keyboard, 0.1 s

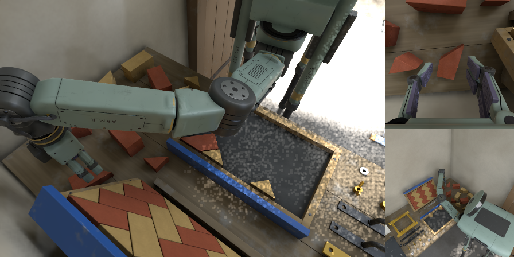R -269 511 229, 1 100 2, 75 0 -67, 64. Base. Camera 1454, -1 84 54, 100 1 0

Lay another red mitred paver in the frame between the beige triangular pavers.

> a5 f2 s3 e2
